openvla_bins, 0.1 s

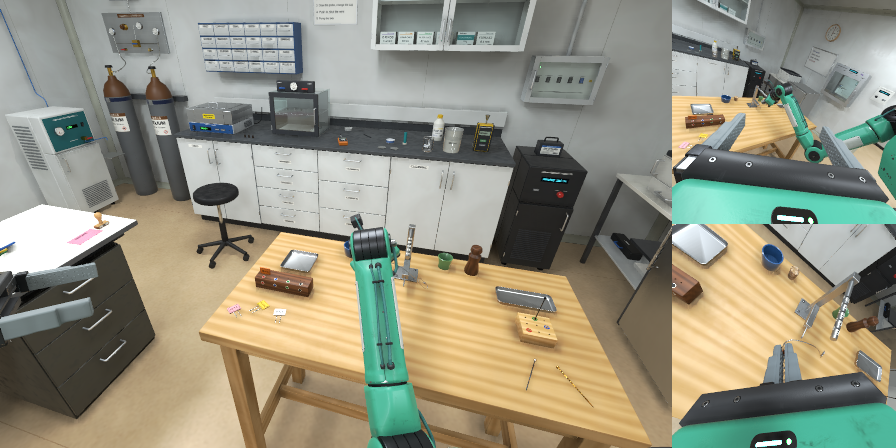R 111 116 853, 19 34 92, 81 -58 4, 4. L -323 82 417, 84 -16 52, 54 24 -81, 110. Camera 704, 0 -87 -50

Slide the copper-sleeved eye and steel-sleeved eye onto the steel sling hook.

127 119 129 142 132 128 0 128 128 128 128 128 128 255
